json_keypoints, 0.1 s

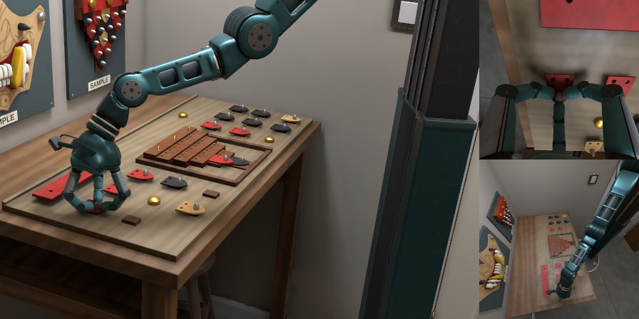R 578 237 25, 0 0 -100, -77 -64 0, 18, tips 0 -17 136, 16 9 136, -15 9 136. Base. Camera 329 1295 601, -2 -92 -39, -100 -1 7
{"arm": {"points": [577.7, 236.6, 144.8, 592.3, 249.2, 24.8, 562.8, 224.5, 24.8], "thumb": [0.0, -17.0, 136.3], "index": [15.6, 9.0, 136.3], "middle": [-15.2, 8.8, 136.4]}, "base": [0.0, 0.0, 0.000]}

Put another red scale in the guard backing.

{"arm": {"points": [577.5, 236.8, 144.1, 591.1, 248.6, 24.1, 563.6, 225.6, 24.1], "thumb": [0.0, -15.0, 136.3], "index": [13.6, 8.0, 136.3], "middle": [-13.2, 7.8, 136.4]}, "base": [0.0, 0.0, 0.001]}
